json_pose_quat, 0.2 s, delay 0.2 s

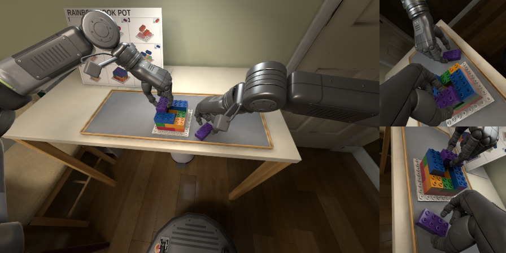R 465 -10 854, 0 0 -100, 61 79 0, 24, tips 15 20 124, 15 74 125, 6 43 74, -10 40 66, -21 40 59. L 507 142 904, 4 1 -100, 5 100 1, 16, tips 15 -25 124, 15 -66 125, 7 -45 63, -10 -42 56, -22 -42 51. Base. Head 6 39. Camera 197 10 1201, 60 8 -79, 11 -99 -3
{"right": {"position": [0.465, -0.010, 0.854], "rotation": [0.001, 0.322, 0.947, 0.000], "gripper": 0.024, "thumb": [0.015, 0.020, 0.124], "index": [0.015, 0.074, 0.125], "middle": [0.006, 0.043, 0.074], "ring": [-0.010, 0.040, 0.066], "little": [-0.021, 0.040, 0.059]}, "left": {"position": [0.507, 0.142, 0.904], "rotation": [0.019, 0.024, 1.000, 0.006], "gripper": 0.016, "thumb": [0.015, -0.025, 0.124], "index": [0.015, -0.066, 0.125], "middle": [0.007, -0.045, 0.063], "ring": [-0.010, -0.042, 0.056], "little": [-0.022, -0.042, 0.051]}, "base": [0.000, 0.000, 0.000], "head": [0.109, 0.679]}

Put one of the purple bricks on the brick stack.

{"right": {"position": [0.464, -0.010, 0.850], "thumb": [0.015, 0.019, 0.124], "little": [-0.021, 0.039, 0.058]}, "left": {"position": [0.506, 0.142, 0.894], "gripper": 0.000, "thumb": [0.017, -0.040, 0.120], "index": [0.017, -0.051, 0.121], "little": [-0.021, -0.041, 0.052]}, "head": [0.109, 0.677]}
